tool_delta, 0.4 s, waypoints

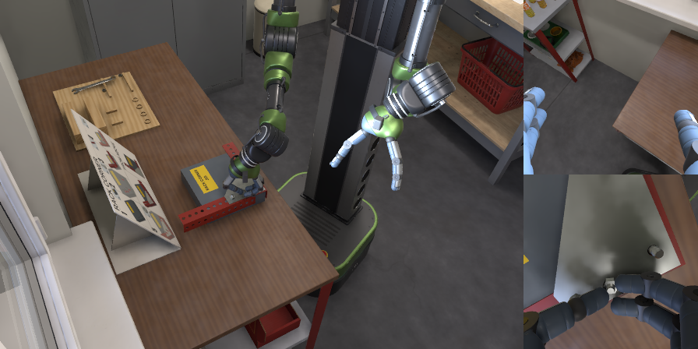R -4 1163 967, 0 100 0, 100 0 8, 3, tips 0 -10 129, 12 12 131, -12 7 130. L 271 817 752, -27 77 -58, -85 11 52, 126, tips 0 75 145, 12 -74 147, -12 -74 147. Base. Camera 1229, 3 74 67, 100 -4 0

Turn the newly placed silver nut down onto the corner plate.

R502496501500499587497t500508495i500491496m500497497 L500500500 B500500500
